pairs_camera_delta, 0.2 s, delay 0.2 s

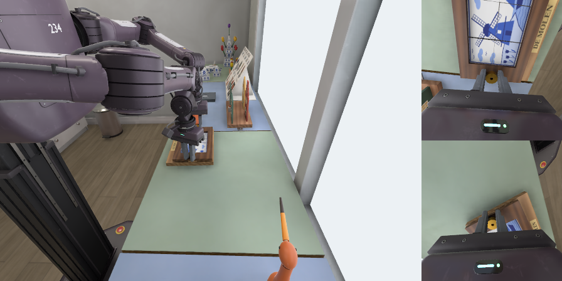R -78 59 721, 4 85 53, -89 -21 40, 17. L -66 -63 907, 4 83 56, -100 3 2, 26. Base. Camera 482, -4 -84 -54

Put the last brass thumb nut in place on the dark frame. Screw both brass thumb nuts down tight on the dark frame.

R: position x=+0 y=+0 z=+0 rotation rx=+0.4 ry=+0.0 rz=+0.0 grip=+18 | L: position x=+1 y=+0 z=+0 rotation rx=-0.1 ry=-0.1 rz=+0.0 grip=+15 | base forward=+0 left=+0 turn_left=+0.0
